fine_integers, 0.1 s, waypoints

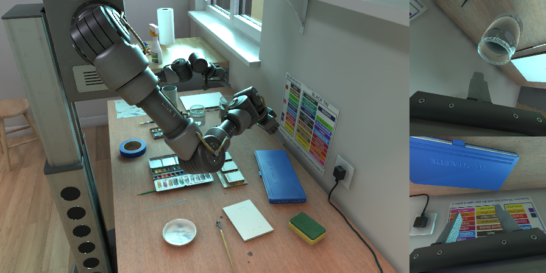R 624 -109 158, 62 1 -79, -13 99 -9, 70. L 591 336 182, 74 14 -66, -44 84 -31, 0. Base. Camera 94 -1004 786, 23 82 -53, 96 -28 0
62413,-10922,15820,-1971,24678,-508,7000,59076,33563,18199,-7005,21869,-1243,0,0,0,0

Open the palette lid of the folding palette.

62404,-11538,14766,-1294,25494,-563,7000,59170,32882,18176,-5770,21802,-1147,0,-6,0,-11
